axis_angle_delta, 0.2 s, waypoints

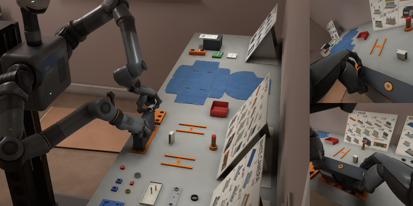R 510 -93 920, 2 50 -86, 100 -2 1, 34, tips 17 21 124, 26 71 125, 6 71 124, -14 43 56. L 511 58 937, 0 -1 -100, -62 -79 1, 18, tips 17 -22 107, 26 -70 109, 6 -44 75, -13 -40 67. Base. Camera 929 -1412 1789, -23 85 -47, 97 24 -3

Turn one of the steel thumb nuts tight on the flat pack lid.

right position: 0.0 0.0 -0.2; rotation: -0.07 0.99 -0.08 0.3; gripper: 1.9; thumb: 0.3 3.2 -1.0; index: -0.1 -1.7 -0.4; middle: 0.0 -1.5 -0.5; ring: 0.0 0.0 0.0
left position: -0.2 -0.2 -0.1; rotation: 0.01 0.02 1.00 27.0; thumb: 0.0 0.0 0.0; index: 0.0 0.0 0.0; middle: 0.0 0.0 0.0; ring: 0.0 0.0 0.0
base: 0.0 0.0 0.0
